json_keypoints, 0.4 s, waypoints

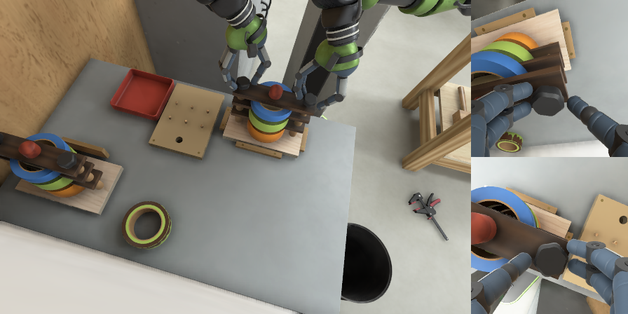R 425 -67 1012, 21 18 -96, 74 -67 3, 38, tips 0 -28 146, 12 27 146, -12 27 146. L 367 95 1012, 27 -4 -96, 4 100 -3, 37, tips 0 27 145, 12 -26 146, -12 -27 147. Base. Camera 820 149 1521, -38 -20 -91, -58 82 6
{"right": {"points": [400.5, -89.3, 1127.1, 403.9, -47.8, 1010.9, 446.4, -86.7, 1012.6], "thumb": [0.0, -28.0, 145.6], "index": [11.5, 26.8, 146.4], "middle": [-11.5, 26.7, 146.4]}, "left": {"points": [334.5, 99.2, 1127.4, 368.4, 123.1, 1011.3, 366.3, 66.6, 1012.9], "thumb": [0.0, 27.4, 145.4], "index": [11.5, -26.2, 146.2], "middle": [-11.5, -26.5, 146.7]}, "base": [0.0, 0.0, 0.000]}

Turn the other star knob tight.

{"right": {"points": [400.8, -89.1, 1126.8, 408.1, -51.1, 1010.8, 443.1, -83.7, 1012.1], "thumb": [0.0, -21.9, 145.7], "index": [11.5, 21.8, 146.4], "middle": [-11.5, 21.7, 146.4]}, "left": {"points": [336.1, 99.6, 1126.9, 369.9, 119.3, 1010.9, 367.8, 70.9, 1012.2], "thumb": [0.0, 22.4, 145.4], "index": [11.5, -22.3, 146.2], "middle": [-11.5, -21.5, 146.7]}, "base": [-0.2, 0.6, 0.000]}
